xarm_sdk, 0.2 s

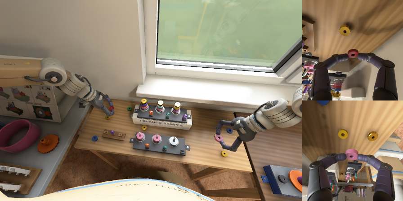R 328 -262 55, -5 40 -92, -99 -14 0, 24, tips 0 -22 130, 0 19 130. L 427 253 52, 19 -36 -91, 89 45 1, 20, tips 0 20 130, 0 -17 131. Base. Camera 99 9 585, 61 8 -79, 12 -99 0
right.set_servo_cartesian([327.8, -262.2, 55.3, -179.8, 23.6, -81.6])
right.set_gripper_position(165)
right.move_thumb(0.0, -22.5, 130.3)
right.move_index(0.0, 18.6, 130.3)
left.set_servo_cartesian([427.2, 252.5, 52.0, 179.4, 23.9, 116.5])
left.set_gripper_position(134)
left.move_thumb(0.0, 19.8, 130.0)
left.move_index(0.0, -16.7, 130.5)
base.move(0.0, 0.0, 0.0)

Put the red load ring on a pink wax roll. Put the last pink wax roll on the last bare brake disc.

right.set_servo_cartesian([321.8, -213.8, 69.0, -179.9, 23.9, -85.6])
right.set_gripper_position(64)
right.move_thumb(0.0, -3.0, 118.1)
right.move_index(0.0, -9.0, 111.5)
left.set_servo_cartesian([396.6, 211.0, 65.3, 180.2, 24.2, 111.9])
left.set_gripper_position(35)
left.move_thumb(0.0, 10.0, 124.7)
left.move_index(0.0, -2.2, 122.6)
base.move(0.2, 0.1, 0.0)
